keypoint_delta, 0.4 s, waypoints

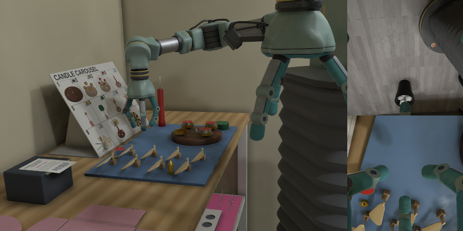R -113 304 1197, 1 100 0, 93 0 -37, 49, tips 0 -32 146, 28 16 147, -28 16 147. L 168 134 522, 0 100 0, -15 0 99, 142, tips 0 82 147, 71 -41 147, -71 -41 147. Base. Camera 389, -1 23 97, 100 4 0

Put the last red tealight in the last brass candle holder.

R427522437509500508491500492t500500500i500500500m500500500 L500500499 B500500500
